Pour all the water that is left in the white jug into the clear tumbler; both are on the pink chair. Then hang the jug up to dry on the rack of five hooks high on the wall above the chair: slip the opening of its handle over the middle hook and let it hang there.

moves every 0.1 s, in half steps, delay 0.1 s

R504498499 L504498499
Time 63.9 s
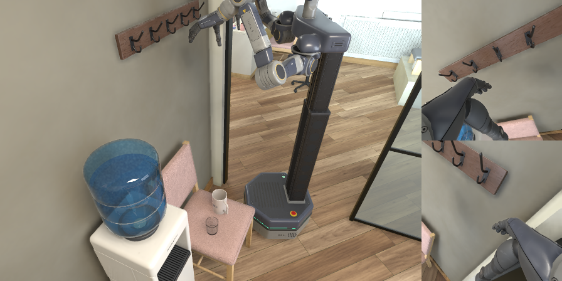C538 R524610653481597484402483510096t515488623i521606624m504606625r487607622l472604602e582611719 L495592537486597520597517484096t515512623i521394624m504394625r487393622l472396602e558609485

Lt500501499i500498499
Lt500508497i500491496m500495498r500498499
R502500501 L502500501t499515492i500484491m500490494r500492495l499495497
Lt501520487i500479485m500482487r500485490l499489492
Lt501517487i500484488m500482486r500483488l498483485
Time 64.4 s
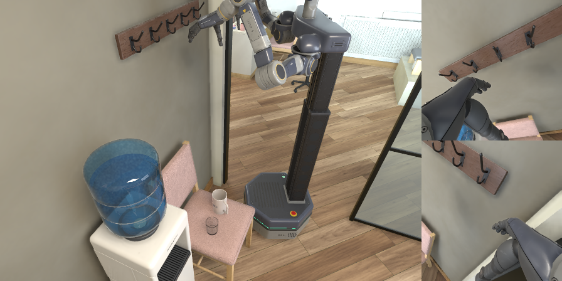C538 R524610653481597484402483510096t515488623i521606624m504606625r487607622l472604602e582611719 L495592537487597520597517485096t515520620i521388622m504389623r487390620l472394602e558609485

Lt500510491i500490490l499487488
Lm500493495r500492494
Lt499501498i500498497r500494495l499496495
Lt500500499l499497496
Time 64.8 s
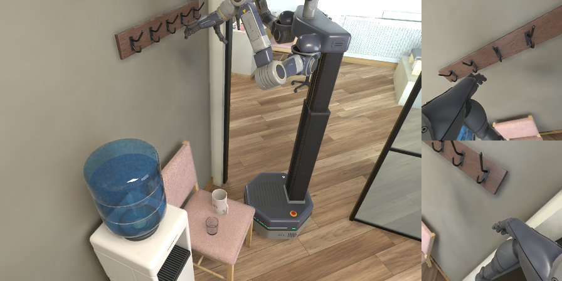C538 R524610653481597484402483510096t515488623i521606624m504606625r487607622l472604602e582611719 L495593537487597520597517484096t515536607i521371608m504370609r487372607l470378587e558609485

R504500499 L504500499
R502506499e498506499 L504506499e500506500
R502512499e498514499 L504512499e498514501
R504518499e498520499 L502518499e499520502
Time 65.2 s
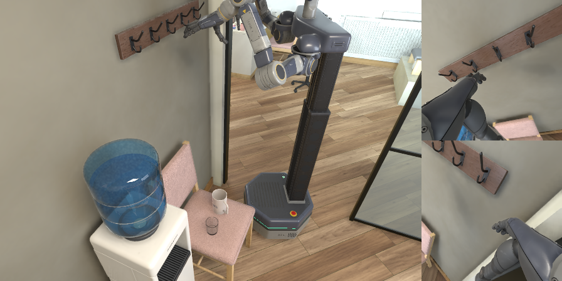C538 R524611653481597484402483510096t515488623i521606624m504606625r487607622l472604602e582613719 L495594537487597520597517485096t515536606i521371607m504370608r487369604l470377586e558610485

R504524499e500526500 L502524501e499526502
R502530501e500532500 L502530501e498532501
R502536501e498538501 L504534501e498536501
R502542499e498542501 L504542499e500544500
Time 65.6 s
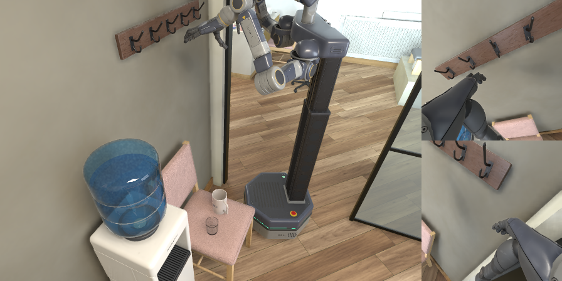C538 R524617653481597484402483510096t515488623i521606624m504606625r487607622l472604602e582620719 L495600537487597520597517484096t515536606i521371607m504370608r487369604l470377586e558617485

R504548499e500548500 L502548499e500550500
R504550499e500550500 L502550499e500550500
R502548499e500550500 L502548499e500550500
R502544501e498546501 L504546499e498548501
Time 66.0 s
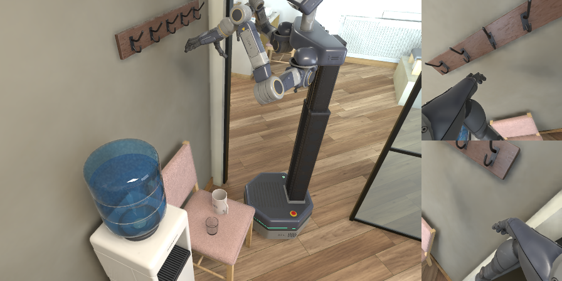C538 R524627653481597484402483510096t515488623i521606624m504606625r487607622l472604602e582628719 L495609537487597520597517484096t515536606i521371607m504370608r487369604l470377586e558626485

R502536501e498538499 L504536501e498538501
R504534499e498534501 L502532501e499534502
R504534499e499534498 L502534499e499534502
R502540499e500542500 L504540499e500542500
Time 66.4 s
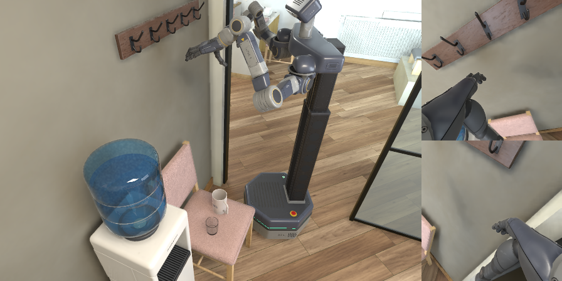C538 R524636653481597484402483510096t515488623i521606624m504606625r487607622l472604602e582637719 L495619537487597520597517485096t515536606i521371607m504370608r487369604l470377586e558635485

R502542501e498546501 L504542499e500544500
R502540501e498542501 L502540499e498542501
R502530499e498532499 L502530501e499532502
R504534499e498534499 L502532501e499534502
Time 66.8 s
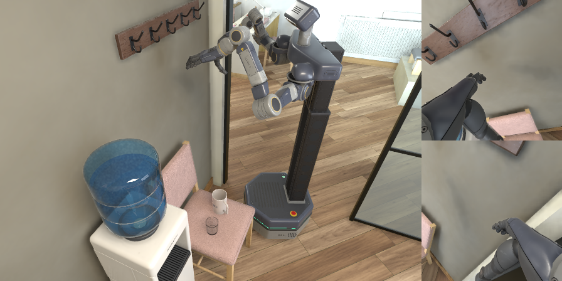C538 R524645653481597484402483510096t515488623i521606624m504606625r487607622l472604602e582646719 L495628537487597520597517485096t515536606i521371607m504370608r487369604l470377586e558644485

R504538499e498540501 L504538499e499538502
R502542499e500542500 L504542499e500544500
R502544499e500544500 L502544499e500546500
R502542501e498544501 L502542499e499542502
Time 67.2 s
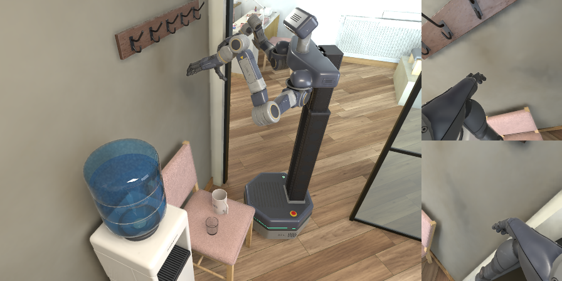C538 R524654653481597484402483510096t515488623i521606624m504606625r487607622l472604602e582654719 L495636537487597520597517484096t515536606i521371607m504370608r487369604l470377586e558652485

R502542501e498544501 L502542501e498544501
R504532499e498536499 L502532501e498536501
R504534499e498536499 L504534501e498536501
R502534499e500536500 L504534499e500536500
